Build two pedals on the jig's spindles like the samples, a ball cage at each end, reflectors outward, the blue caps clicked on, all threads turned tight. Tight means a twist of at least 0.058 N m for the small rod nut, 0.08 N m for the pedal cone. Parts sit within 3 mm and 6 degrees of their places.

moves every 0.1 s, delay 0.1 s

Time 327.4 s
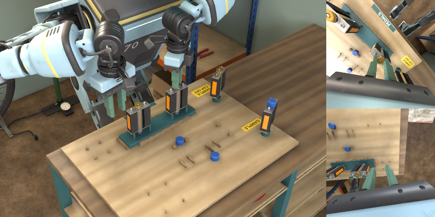C539 R468676465501600500431501428028e394642469 L510691516500600500543500590019e567620565

L500500499499559501500e508516496
L500500499499559500500
L500500499499559500500
L500499499500558500500e505516496
L500499499500558500500
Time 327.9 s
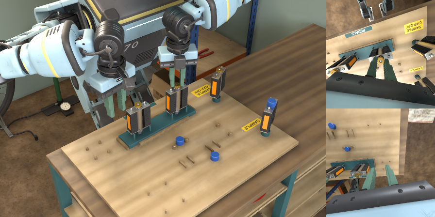C539 R468676465501600500431501428028e394642469 L511691516500600500600500506019e571629563

L500499499499558500500e503512497
L500499499499558501500
L500499499500558500500e502511497
L499499499500558500500
L499499499499557500500
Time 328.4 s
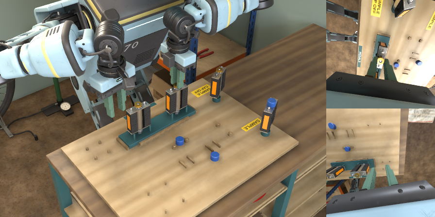C539 R469676465501600500431501428028e394642469 L511691516500600500553500415019e573636561

L499499499499558500500e501511497
L499499499500558500500
L499499499500559500500e501509498
L499499499499558501500
L499499499499558501500e500508498
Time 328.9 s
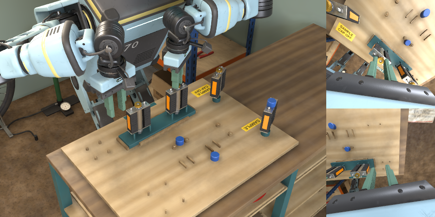C539 R469676465501600500431501428028e394642469 L511691516500600500452500412019e573642559

L499499499499558500500
L499499499499558500500
L500499499499559500500e501508499
L500499499500558500500
L500499499500557500500
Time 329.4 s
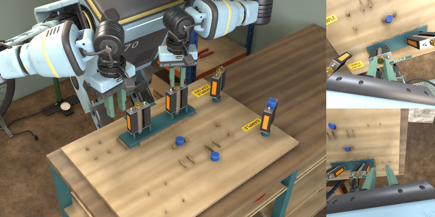C539 R469676465501600500431501428028e394642469 L511692516500600500400500501019e574647558

L500499499499552501500e500506499
L500499499499543501500
L500499499499527500500
L500499499500512500500
L500499499500503500500
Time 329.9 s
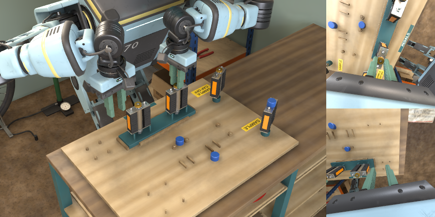C539 R468676465501600500431501428028e394642469 L510692516500600500433500574019e574651558

hold
hold
L500499499500499500510
hold
hold
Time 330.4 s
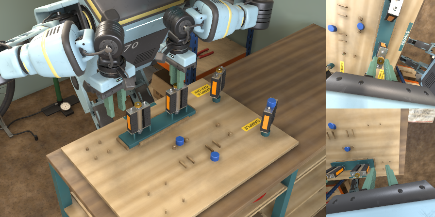C539 R469676465501600500431501428028e394642469 L511691515499600500435500576027e573651558

hold
L500500501500491500500
L500500500500474500500
L500500500500458500500e501493502
L500500500500448500500
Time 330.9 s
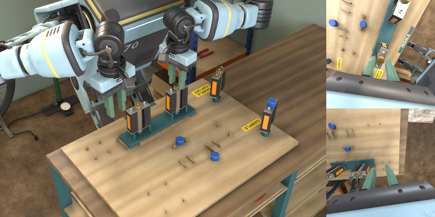C539 R469676465501600500431501428028e394642468 L510691515499600500423500564029e573650558

L500500500500444500500
L500501500500443500500e499491501
L500500500500442500500
L500499500500442500500e500488504
L500500500500442501500
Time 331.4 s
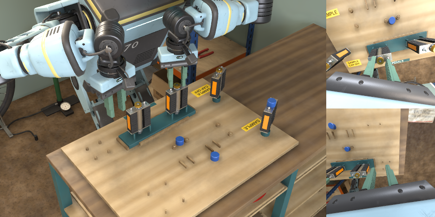C539 R469676465501600500431501428028e394642469 L511691515500600499405500468029e574646559

L500500500501442500500
L500500500501441500500e499490502
L500500500500442500500
L500500500500443500500
L500500501500442500500e500488504
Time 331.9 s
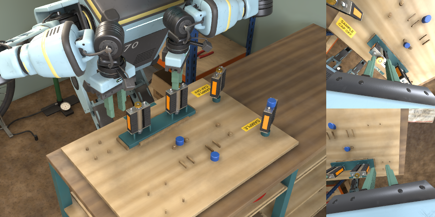C539 R468676465501600500431501428028e394642469 L511691515500600499482499402029e573641560

L500500500500442500500
L500500500500443500500e499487504
L500500500501442501500
L500500500501442501500e497485504
L500500500500442500500
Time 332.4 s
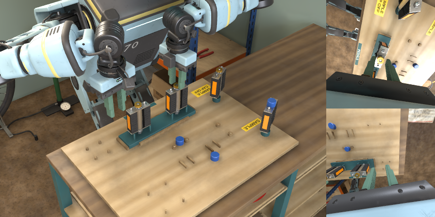C539 R468676465501600500431501428028e394642469 L511691516500600499577500437029e573635561

L500500500500443500500
L500500500500443500500e496488503
L500500500500442500500e494484504
L500500500501442500500
L500500501501442500500e493484504
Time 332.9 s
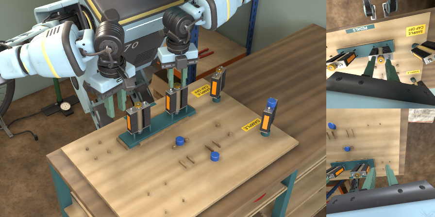C539 R469676465501600500431501428028e394642469 L511691515500600499593501537029e570627563

L500500500500443500500
L500500500500442500500e491481506
L500500500500448500500
L500499500500458500500
L500500500500473500471
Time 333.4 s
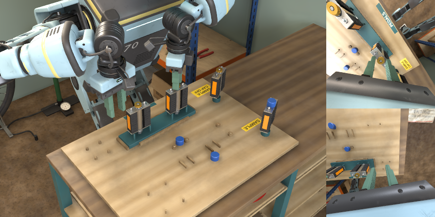C539 R469676465501600500431501428028e394642468 L511691515500600500515500599029e566618566

L500500500500488500500
L500500500
hold
L500500499500510500500
L500500499499526500500e505507498
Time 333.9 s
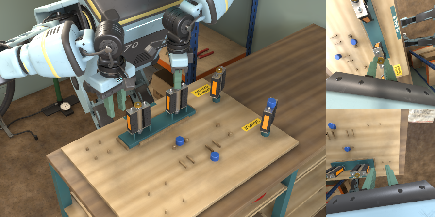C539 R469676465501600500431501428028e394642469 L510691516500600500490500600019e565616566

L500500499499542500500
L500500499500552500500e509515496
L500500499500557500500
L500500499499558501500e508516496
L500500499499559501500
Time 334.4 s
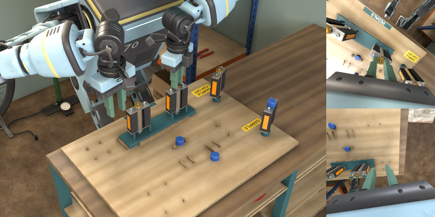C539 R469676465501600500431501428028e394642469 L510691516500600500561500579019e568623564

L500500499499558500500
L500500499500558500500e505515496
L500500498500558500500
L500500498499558500500
L500500498499558500500e504512498
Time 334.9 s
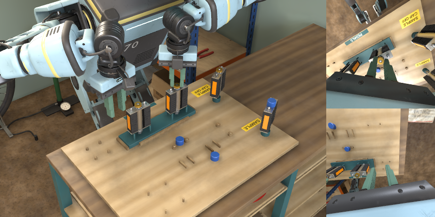C539 R469676465501600500431501428028e394642469 L511692516500600500599500485019e571631562

L499499498499558500500
L499499499499558500500
L499499499499559501500e502512497
L499499499500559501500
L499499499499558500500
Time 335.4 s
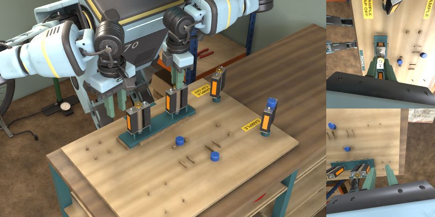C539 R469676465501600500431501428028e394642469 L511692516500600500534500406019e573638561

L499499499499559500500e500510497
L499499499500558500500
L499499499500558500500
L499499499499559500500e501509498
L499499499499558501500
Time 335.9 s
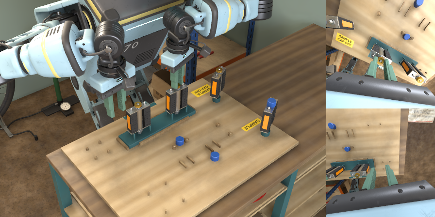C539 R469676465501600500431501428028e394642469 L511692516500600500434500425019e574644559

L499499499499558501500e501508499
L499499499500558500500
L500499500499558500500e500505499
L500499500499558501500
L500499499499552500500
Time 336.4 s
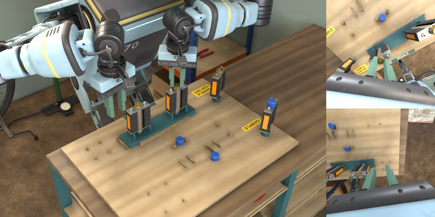C539 R469676465501600500431501428028e394642469 L511692516500600500402500522019e574648558

L500499499500542500500
L500499499500527500500
L500499499500512500500
hold
hold
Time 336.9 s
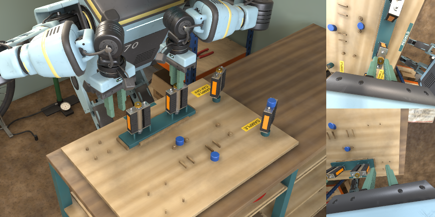C539 R469676465501600500431501428028e394642469 L510692516500600500435500576019e573651558

L500499499499499500510
hold
L500499500500500500500
hold
L500500500500497500500
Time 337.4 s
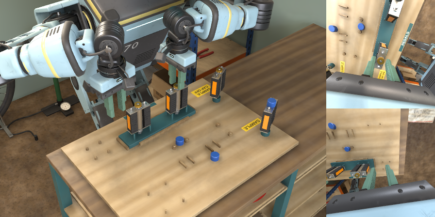C539 R469676465501600500431501428028e394642468 L510691515500600499435500576029e573651558

L500500500500481500500e500494501
L500500500500464500500
L500500500500451500500
L500501501501445500500e501493502
L500500500500442500500
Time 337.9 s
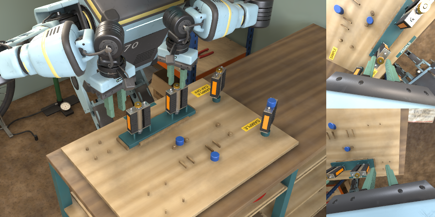C539 R469676465501600500431501428028e394642469 L510691515500600499408500539029e573649558

L500500500500441500500
L500500500500442501500e501492502
L501500500500441500500
L500500500500441500500e500488503
L499500500501441500500
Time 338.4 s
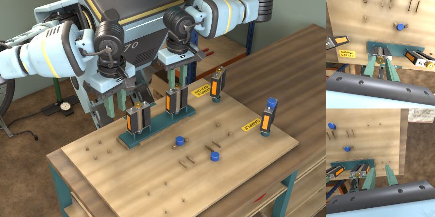C539 R469676465501600500431501428028e394642469 L511691515500600499422499437029e574645559

L500499500500441500500
L500501500500441500500e499488503
L500500500500441501500
L500500500501441501500
L500499500501441500500e498487503
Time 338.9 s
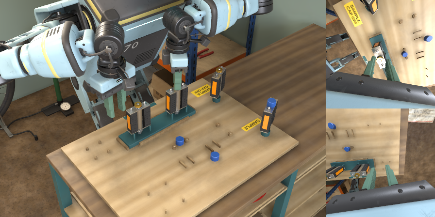C539 R468676465501600500431501428028e394642468 L510692515500600499519499402029e573639560

L500500500500441500500
L500500500500442500500
L500501501500442500500e496486503
L500500500500442500500
L500499500500443500500e495484504
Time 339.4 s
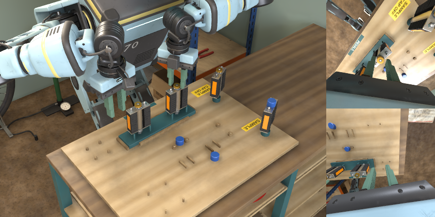C539 R469676465501600500431501428028e394642469 L511692515500600499596500471029e572632562

L500500500501452501500
L500500500500464501471
L500500500500480500500
hold
hold
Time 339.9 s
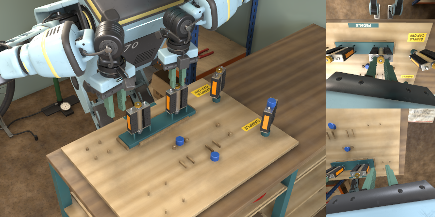C539 R469676465501600500431501428028e394642469 L511692515499600499589501545020e570627563

L500500500500503500500
L499500500500518500500
L499500500500534500500e502507498
L499500500500547500500
L500500500500554500500
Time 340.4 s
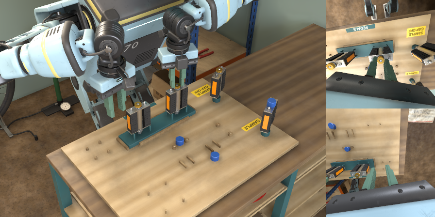C539 R469676465501600500431501428028e394642469 L511692515499600499597501523020e571629563

L500500500500556500500e504513497
L500500500500557500500
L500500500499556500500e502511497
L500500500499556500500
L500500500500557500500
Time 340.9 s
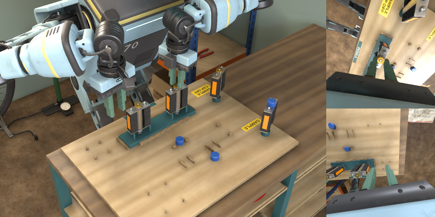C539 R468676465501600500431501428028e394642469 L510692516499600500570500429020e573636561

L500500499500557500500e502510498
L501500499499557500500
L501499499499556500500
L501499499499557500500e502509499
L500499499499557500500
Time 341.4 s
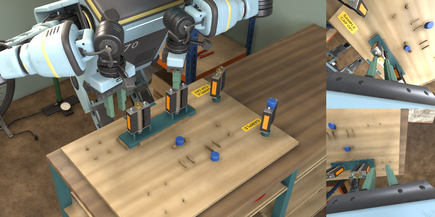C539 R468676465501600500431501428028e394642469 L510692516499600500474500404019e574642560

L500499499499557500500
L500499498499557500500e501507499
L499499500499557500500
L498499501500557500500
L499500501500557500500e501508499
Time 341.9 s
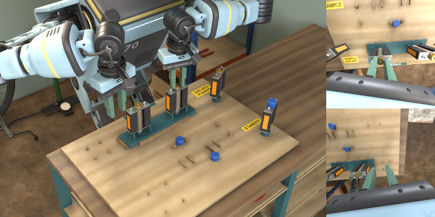C539 R469676465501600500431501428028e394642468 L511692515500600499404499474020e574647559

L500501500500556500500
L500502500500547500500
L500501501500535500500
L501501501500520500500
L501501501
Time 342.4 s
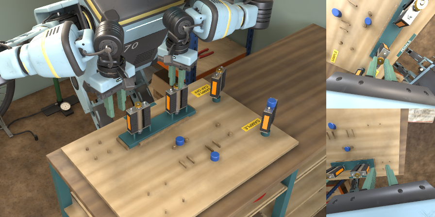C539 R468676465501600500431501428028e394642468 L510692515499600499419500558020e573651558

hold
hold
L502501501500500500510
L502501501500500500509
hold
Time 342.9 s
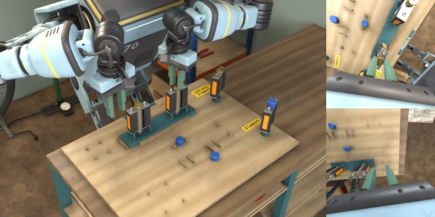C539 R468676465501600500431501428028e394642468 L510692515499600499423500563026e574651558

hold
R503502501500498500510 L500497500e500494501
R509506504500494500500 L503490502501499499500
R519514509500486500500 L514484508501492499500
R530522514500478500500 L530483516501482500500
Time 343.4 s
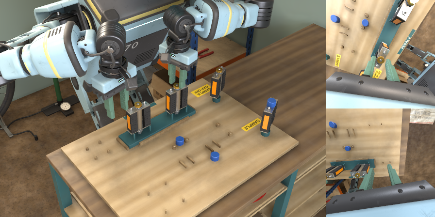C539 R470677466501600500434501425038e395642468 L511690516500600500422500563028e574649558

R540528518500472500500e535502491 L545485523500475500500
R545531520500469500500 L553489528500471500500e538493544
R545532521500468500500 L554492530500469500500e536484553
R545532521500467499500 L553492529500468500500e531482556
R544534520500468499500 L554493529500468500500e527492556
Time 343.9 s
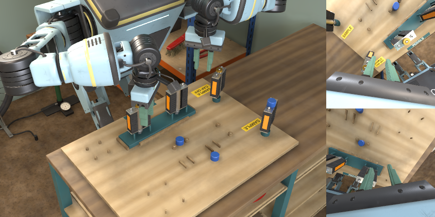C539 R490691475500600501478501402038e414644464 L534683528500600500403500523028e590644578

R541533518499471499500 L553493528500469500500e522500553
R534532515500475500500 L554493529501469500500e518502553
R525529512500482500500 L554492529501469500500e514504552
R515523507500489499500 L552493528500470500500e510505550
R507517503 L551493528500470499500e506504547
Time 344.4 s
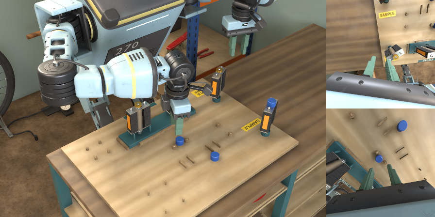C539 R510709484500600501527501404038e436651463 L562679544499600499406499465028e602643607

R503509501500498499500 L545493525501474499500e503503539
L537496520501479500500e501504529
L528496514500484500500e500503521
L518498509500489499500e500502513
Re500502500 L510499505500494499500e499499506
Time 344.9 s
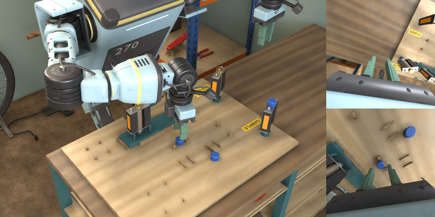C539 R512714485501600501532500405038e438654463 L584676556499600499431499428028e603645627

Le500500502
hold
hold
hold
R500506500
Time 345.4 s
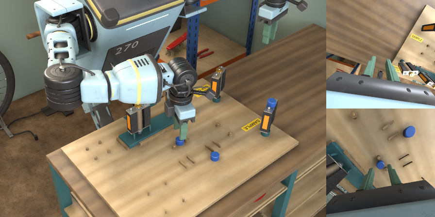C539 R512713485501600501532500405038e438654463 L587676557500600499435499424028e603646628

R500513500
R500516500
R500515500
R500512501
R500508500
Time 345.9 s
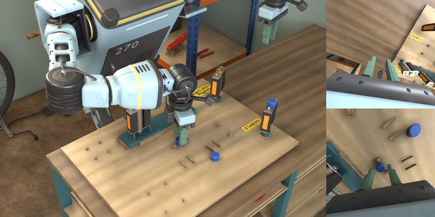C539 R512719485501600501532500405038e438657463 L587676557500600499435499424028e603646628

hold
R500501500
R500500500500500501462
hold
R500500500500500500500
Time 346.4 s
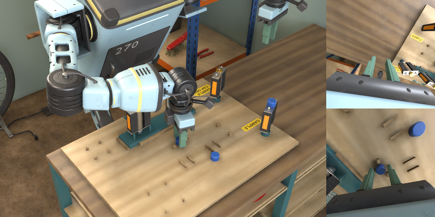C539 R512722485500600501532500405030e438658463 L587676557500600499435499424028e603646628

hold
hold
hold
R500491502
R500480505500499500500
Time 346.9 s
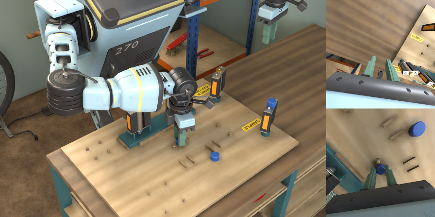C539 R512721485500600501532501405025e438658463 L587676557500600499435499424028e603646628

R500465514500495500500
R499453525500492500500
R498448534500489500500e509470505
R498449538500488501500
R497449540500487501500
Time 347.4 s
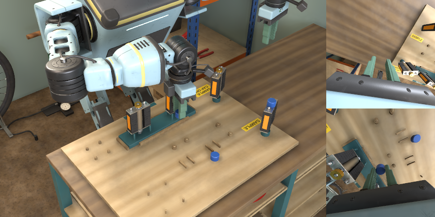C539 R511700497501600500544500410025e440649465 L587676557500600499435499424028e603646628

R498451539500488500500
R498460534500489500500
R498470528501491500500e511479510
R499487518501494501500e507488506
R499501510500497500500e505499502
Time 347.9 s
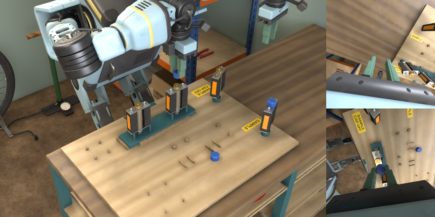C539 R510678515500600500561500421025e447635470 L587676557500600499435499424028e603646628

Re503504500
hold
R501500500501500500500
hold
R500502500
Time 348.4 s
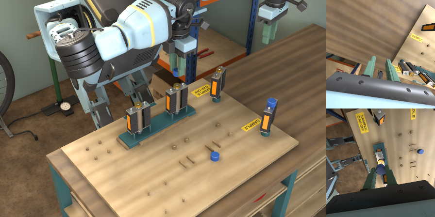C539 R510679516500600501562500422025e449635470 L587676557500600499435499424028e603646628

R500508500500500501500
R499514499
R500516500
R500515500
R500512500
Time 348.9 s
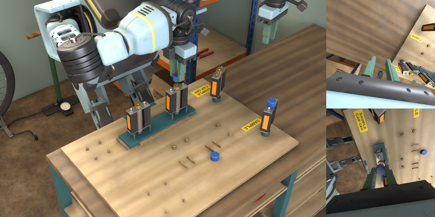C539 R510685516499600501562501422025e449638470 L587676557500600499435499424028e603646628

R500509500
R500508500
R500507500
R500507500
R500507500
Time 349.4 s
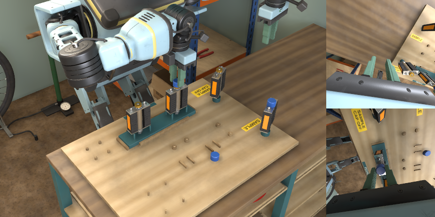C539 R510690516499600501562501422025e450641469 L587676557500600499435499424028e603646628

R499507500e501500501
R500506500
R500504500
hold
hold
R500504500
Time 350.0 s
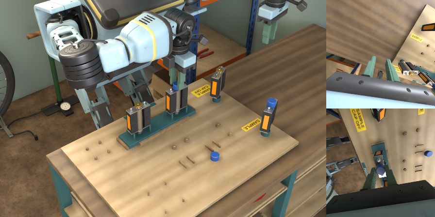C539 R510692516500600501562501422025e449641469 L587676557500600499435499424028e603646628

R500506500
R499508500
R499510500
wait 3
R499505500
R499502500
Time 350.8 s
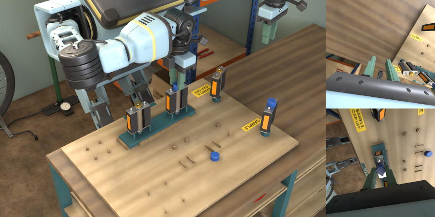C539 R510692516500600500562500422025e449642469 L587676557500600499435499424028e603646628

R499500500
R499498500
hold
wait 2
R500499500500500501510
hold
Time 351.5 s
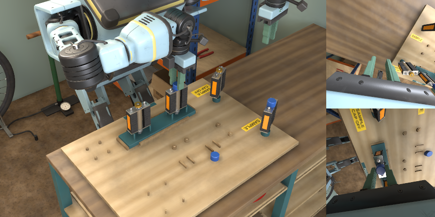C539 R510692516500600501562501422025e449642469 L587676557500600499435499424028e603646628

hold
hold
R500496500
R501488500
R507486489500509500503
